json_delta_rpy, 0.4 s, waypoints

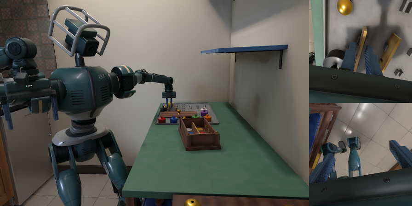R 372 -272 270, 0 0 -100, 0 -100 0, 110. L -196 755 33, -1 0 -100, 70 71 0, 20. Base. Camera 1082 -348 443, -78 58 -22, 61 79 -5

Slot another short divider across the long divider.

{"right": {"position": {"x": -0.1, "y": -0.1, "z": -0.1}}, "left": {"position": {"x": -0.1, "y": 0.1, "z": -0.1}, "rotation": {"roll": -0.4, "pitch": -0.3, "yaw": 0.0}, "grip": 0.00}}
